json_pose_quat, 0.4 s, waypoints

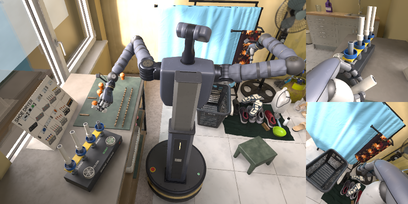R 411 -460 300, 0 0 -100, 100 0 0, 96, tips 15 -12 123, 21 106 124, 4 106 125, -13 107 122, -28 104 102. L -43 547 151, -39 55 -74, 89 45 -13, 17, tips 15 -30 124, 24 -62 125, 6 -63 125, -10 -42 56, -22 -41 51. Base. Camera -941 73 1113, 71 9 -70, 11 -99 -1
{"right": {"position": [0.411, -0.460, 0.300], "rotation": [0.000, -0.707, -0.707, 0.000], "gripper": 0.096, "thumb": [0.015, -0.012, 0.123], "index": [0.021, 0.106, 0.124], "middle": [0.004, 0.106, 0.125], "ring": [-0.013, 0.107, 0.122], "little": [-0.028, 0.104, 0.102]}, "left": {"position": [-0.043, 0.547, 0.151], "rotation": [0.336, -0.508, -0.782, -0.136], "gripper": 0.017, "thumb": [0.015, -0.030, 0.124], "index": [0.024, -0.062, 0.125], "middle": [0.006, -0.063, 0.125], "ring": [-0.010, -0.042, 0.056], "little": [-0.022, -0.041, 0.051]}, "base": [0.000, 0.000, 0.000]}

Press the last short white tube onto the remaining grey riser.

{"left": {"position": [-0.128, 0.567, 0.221], "rotation": [0.537, -0.374, -0.735, -0.176], "gripper": 0.002, "thumb": [0.016, -0.043, 0.120], "index": [0.023, -0.055, 0.123], "middle": [0.006, -0.057, 0.123], "ring": [-0.011, -0.042, 0.056], "little": [-0.021, -0.041, 0.052]}}
